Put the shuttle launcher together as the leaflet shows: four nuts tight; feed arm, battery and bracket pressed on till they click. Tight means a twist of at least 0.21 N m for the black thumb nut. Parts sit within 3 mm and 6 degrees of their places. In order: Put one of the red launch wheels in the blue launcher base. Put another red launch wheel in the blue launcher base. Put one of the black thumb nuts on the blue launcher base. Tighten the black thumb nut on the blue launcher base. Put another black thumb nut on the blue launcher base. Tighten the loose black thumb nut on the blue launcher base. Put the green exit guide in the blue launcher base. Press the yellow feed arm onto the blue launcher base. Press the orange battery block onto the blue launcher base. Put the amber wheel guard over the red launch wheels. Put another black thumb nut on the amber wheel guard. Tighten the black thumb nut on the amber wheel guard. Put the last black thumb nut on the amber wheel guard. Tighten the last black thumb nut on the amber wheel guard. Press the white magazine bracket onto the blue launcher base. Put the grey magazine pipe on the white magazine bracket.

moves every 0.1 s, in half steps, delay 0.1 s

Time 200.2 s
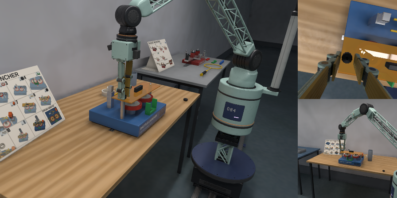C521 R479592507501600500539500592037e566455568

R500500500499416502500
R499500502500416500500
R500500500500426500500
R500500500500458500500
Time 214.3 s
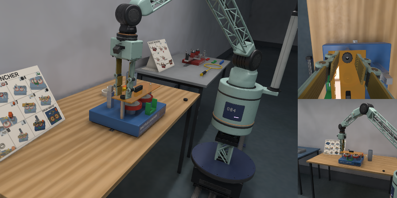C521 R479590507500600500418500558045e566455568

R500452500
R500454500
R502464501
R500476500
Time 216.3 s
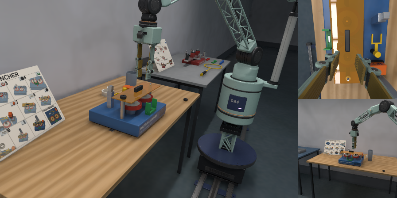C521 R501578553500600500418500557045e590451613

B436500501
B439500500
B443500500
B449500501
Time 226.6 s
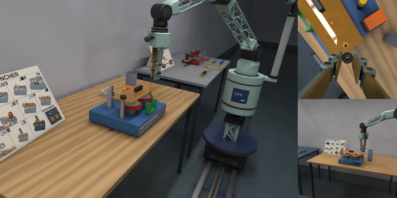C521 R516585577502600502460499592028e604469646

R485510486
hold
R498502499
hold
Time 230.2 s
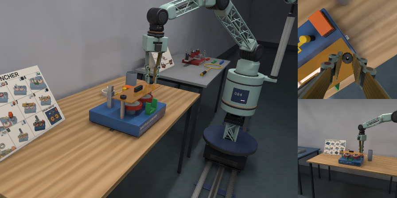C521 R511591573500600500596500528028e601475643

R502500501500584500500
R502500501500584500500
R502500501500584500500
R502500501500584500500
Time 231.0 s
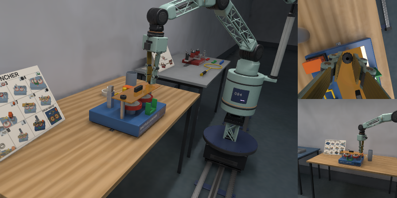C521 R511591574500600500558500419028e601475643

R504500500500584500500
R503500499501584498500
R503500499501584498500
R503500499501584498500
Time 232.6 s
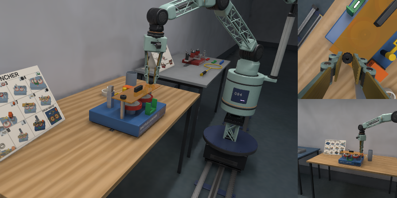C521 R511591574500600501400500492028e601476643

R502500496499534502500
R502500496500556500500
R502500496500574500500
R502500496497582501500
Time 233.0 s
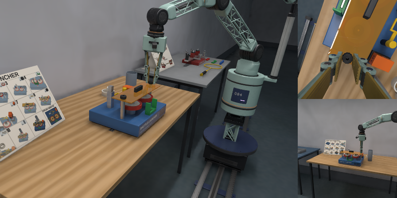C521 R511591574500600501403500525028e601476643

R500500496499578502500
R500500496500550500500
hold
hold
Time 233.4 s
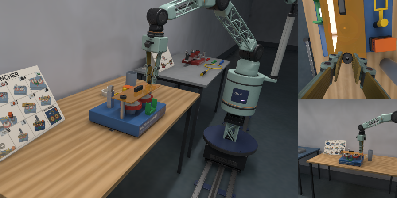C521 R511591574501600501424500565028e601476643

hold
R500500500500500500500
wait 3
R501500498500494500510
R499500497497482501509
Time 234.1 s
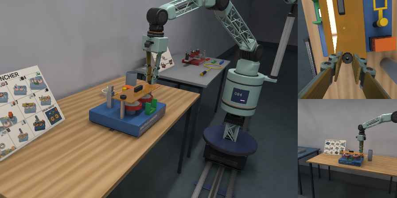C521 R511591574501600501424500565028e601476643

R499500497497456501500
R501500498500432500500
R501502498500418500500
R500500500500416500500
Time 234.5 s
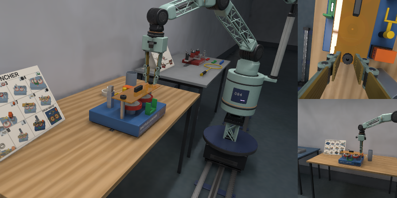C521 R511591573500600501406500533037e601476643

R499500502500416500500
R500500500500416500500
R500500500500416500500
R500500500500416500500
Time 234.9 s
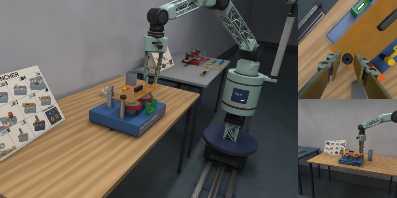C521 R511591574500600500404500472037e601475643

R500500500500416500500
R500500500501416498500
R500500500501418498500
R500500500500418500500
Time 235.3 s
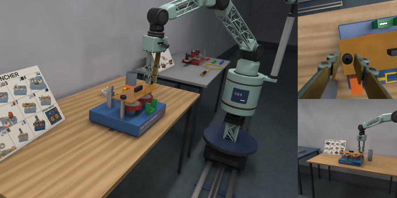C521 R511591573500600501438501422037e601475643

R500500500500416500500
R500498500500416500500
R500502500500416500500
R502500501500418500500
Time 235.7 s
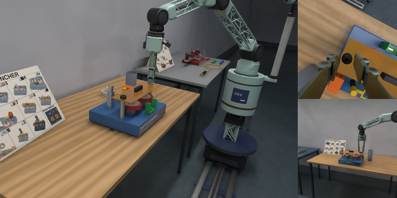C521 R511591573500600501494501400037e601475643

R500500500500416500500
R498500499501416498500
R500500500501416498500
R500500500500418500500
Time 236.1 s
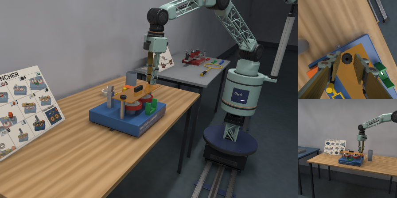C521 R511591573500600501553500415037e601475643

R502500501500418500500
R500500500500416500500
R500500500500416500500
R500500500500416500500
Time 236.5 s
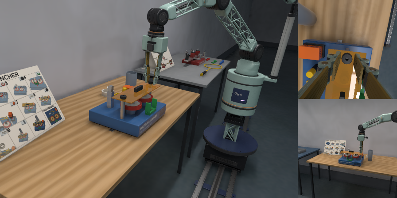C521 R511591573500600501592500461037e601475643

R500500500500416500500
R500500500500418500500
R500500500500418500500
R500500500500416500500
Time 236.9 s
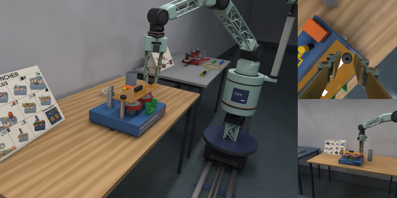C521 R511591574500600500598500521037e602475643

R498500499501416498500
R500498500501416498500
R500500500500418500500
R502502501500416500500
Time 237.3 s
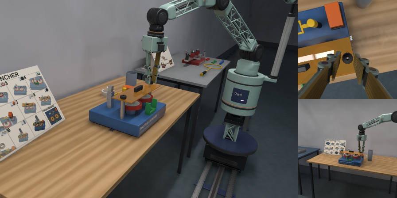C521 R511591573500600501567499574037e601476643

R500500500500416500500
R498500499500416500500
R500500500500418500500
R500500500500416500500
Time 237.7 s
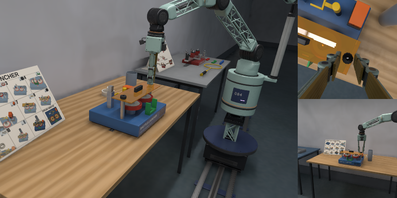C521 R511591573500600501512499599037e601475643

R500500500500416500500
R500500500500426500500
R500500500501458498500
hold
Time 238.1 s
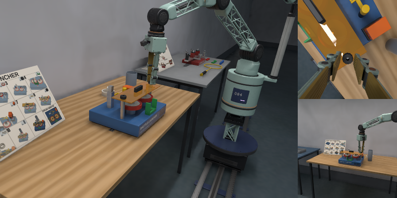C521 R511591574500600501457499591037e602475643

R500500500500500500500
hold
hold
R500500500500506500463
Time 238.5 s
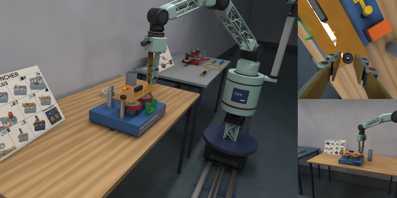C521 R511591573500600501456499590037e601475643

R500500500500516500500
R500500500500544500500
R500500500500570500500
R500500500500582500500
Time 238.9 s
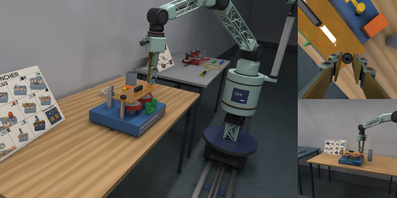C521 R511591574500600501477499597028e601476643

R500500500500584500500
R501500498500584500500
R501500498499584502500
R501500498499584502500
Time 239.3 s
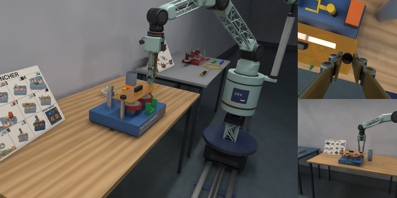C521 R511591574500600501537499593028e601476643

R501500498500584500500
R500500500500584500500
R500500500500584500500
R501500498500584500500
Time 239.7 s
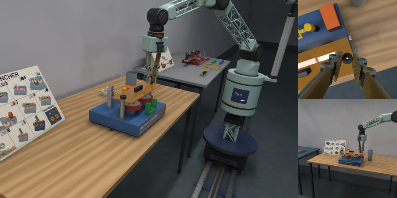C521 R511591574500600501584500554028e601476643

R501500498500584500500
R501500498500584500500
R500500500500584500500
R502500501499582502500
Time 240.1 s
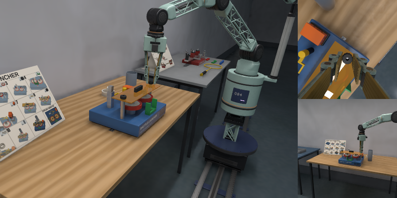C521 R511591574500600501600500496028e601476643

R503500499500582500500
R503500499500584500500
R503500499500584500500
R503500499500584500500
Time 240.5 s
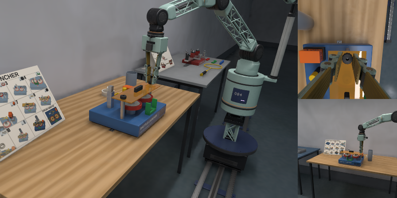C521 R511591574500600500579500439028e601476643

R503500499500584500500
R503500499500584500500
R503500499500584500500
R503500499500584500500
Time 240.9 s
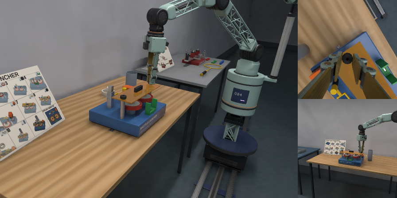C521 R511591574500600500529500404028e601475643

R503500499500582500500
R503500499500582500500
R503500499500584500500
R503500499500584500500
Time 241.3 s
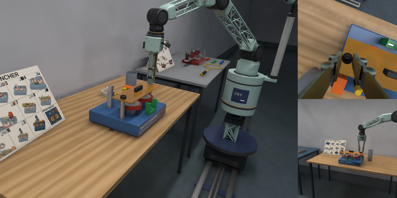C521 R511591574500600500469500405028e601475643

R501500498500584500500
R501500498500582500500
R501500498500568500500
R501500498500548500500
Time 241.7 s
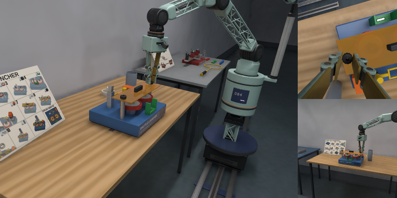C521 R511591574500600500421500439028e601475643

R501500498500534500500
R501500498500528500500
R501500498500526500500
R501500498500526500500
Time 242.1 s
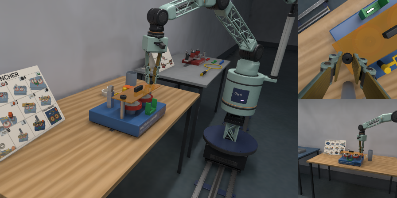C521 R511592574500600500408500461028e601475643

R501500498500536500500
R501500498500558500500
R501500498500568500500
R501500498500554500500
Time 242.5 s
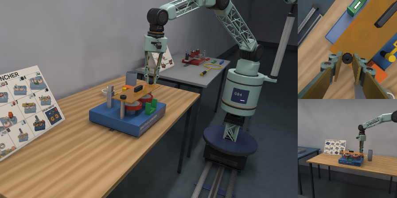C521 R511592574500600500401500487028e601475643

R501500498500536500500
R501500498500530500500
R501500498500528500500
R501500498500526500500
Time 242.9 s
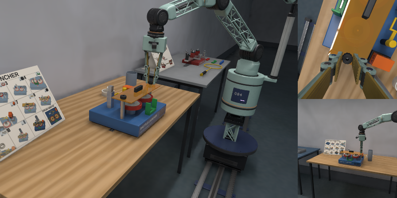C521 R511592574500600501402500520028e601475643

R501500498500530500500
R501500498500548500500
R501500498500566500500
R501500498500554500500
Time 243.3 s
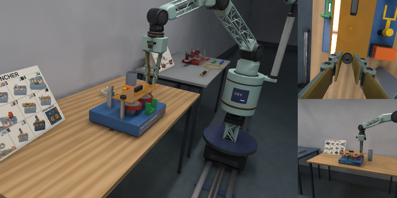C521 R511592574500600501414500551028e601476643

hold
hold
hold
R501500498500494500510
R501500498500484500509
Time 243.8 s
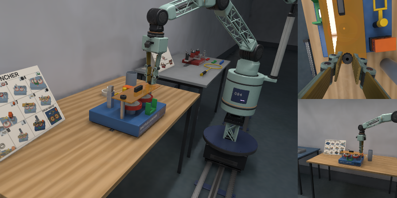C521 R511592574500600501424500565028e601476643

R501500498500456500500
R500500500500430500500
R500500500500416500500
R500500500498414499500
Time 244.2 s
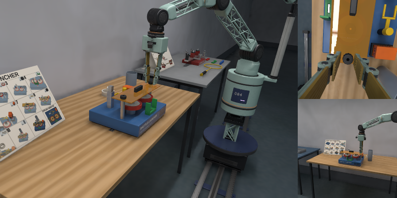C521 R511592573500600501409500541037e601476643

R500500500498416499500
R499500502500416500500
R500500500500416500500
R500500500500418500500
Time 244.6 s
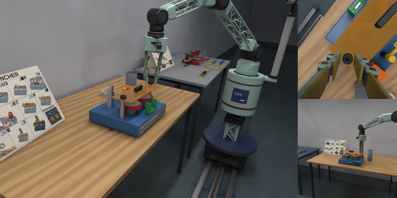C521 R511592574500600500402500479037e601475643

R500500500500418500500
R500500500500416500500
R500500500500416500500
R500500500500416500500
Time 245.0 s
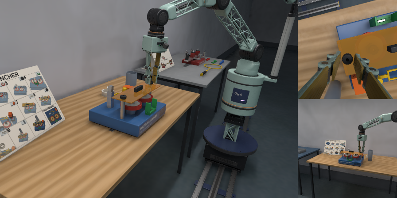C521 R511592574500600500432500427037e601475643

R500500500500416500500
R500500500501418498500
R500500500501418498500
R500500500500416500500
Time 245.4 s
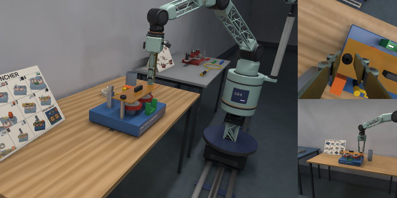C521 R511592574500600500487500401037e601475643

R500500500500416500500
R500500500500416500500
R500502500500418500500
R500500500500416500500
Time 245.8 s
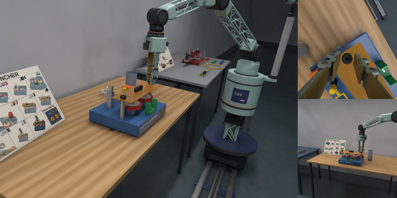C521 R511592574500600500546500411037e601476643

R500500500500416500500
R500500500500416500500
R500500500500418500500
R500498500500416500500
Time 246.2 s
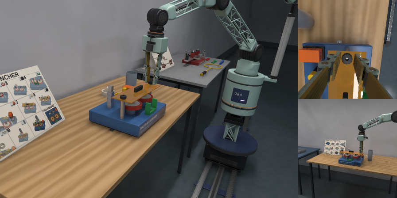C521 R511592574500600500589500455037e601475643

R500500500500416500500
R500500500500418500500
R500500500500418500500
R500500500500416500500
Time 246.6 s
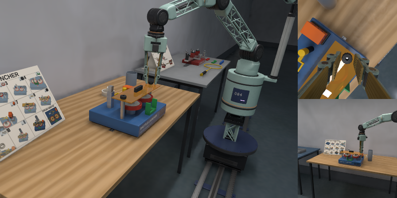C521 R511592574500600500599500514037e601475643

R500500500500416500500
R500500500500416500500
R500500500500416500500
R500500500500418500500
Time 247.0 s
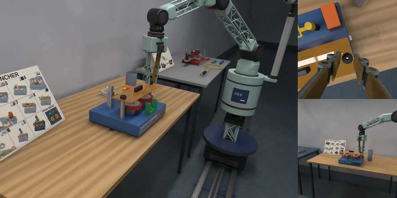C521 R511592574500600500572500569037e601475643

R500500500500418500500
R500500500500416500500
R500500500500416500500
R500500500501416498500
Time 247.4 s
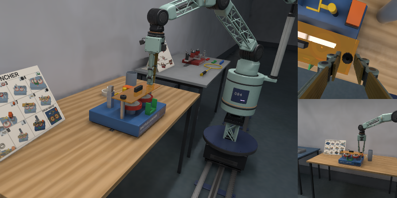C521 R511592574500600500520500598037e601475643

R500500500501416498500
R500500500500426500500
R500500500500458500500
hold
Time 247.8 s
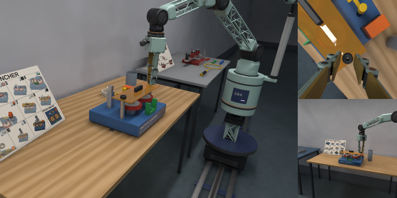C521 R511592574500600501461500592037e601476643

R500502500500500500500
hold
R500500500
R498500499500502500463
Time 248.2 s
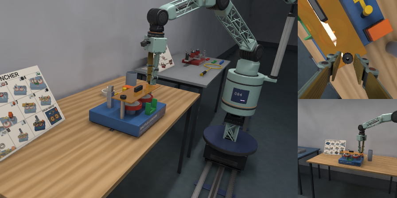C521 R511592574500600501456500590037e601475643

R500500500500508500500
R500500500500520500500
R500500500500548500500
R501500498500572500500
